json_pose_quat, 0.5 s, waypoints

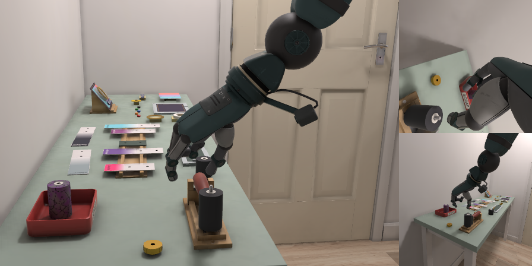R 534 -261 921, 1 -42 -91, 100 2 0, 30, tips 15 16 124, 15 78 125, 7 43 74. Base. Camera 784 318 1147, -40 -88 -26, -91 41 1
{"arm": {"position": [0.534, -0.261, 0.921], "rotation": [0.155, 0.682, 0.699, -0.152], "gripper": 0.030, "thumb": [0.015, 0.016, 0.124], "index": [0.015, 0.078, 0.125], "middle": [0.007, 0.043, 0.074]}, "base": [0.000, 0.000, 0.000]}

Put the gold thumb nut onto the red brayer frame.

{"arm": {"position": [0.600, -0.258, 0.866], "rotation": [0.138, 0.684, 0.703, -0.135], "middle": [0.006, 0.044, 0.073]}}
